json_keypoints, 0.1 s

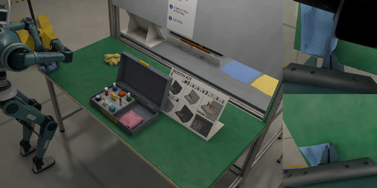R 401 45 814, -7 7 -100, 9 -99 -7, 3. L 303 35 815, 8 8 -99, 12 -99 -7, 3. Base. Camera -365 -1763 2094, 52 55 -65, 74 -68 1
{"right": {"points": [408.8, 36.8, 933.7, 399.5, 56.6, 815.2, 401.6, 33.4, 813.4]}, "left": {"points": [293.3, 25.7, 933.8, 304.4, 23.4, 813.8, 301.7, 46.6, 815.4]}, "base": [0.0, 0.0, 0.000]}

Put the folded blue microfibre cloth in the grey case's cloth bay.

{"right": {"points": [408.3, 38.6, 934.8, 399.4, 58.4, 816.2, 401.6, 34.5, 814.4]}, "left": {"points": [292.8, 27.5, 934.8, 304.4, 24.5, 814.8, 301.6, 48.3, 816.4]}, "base": [0.0, -0.2, 0.000]}
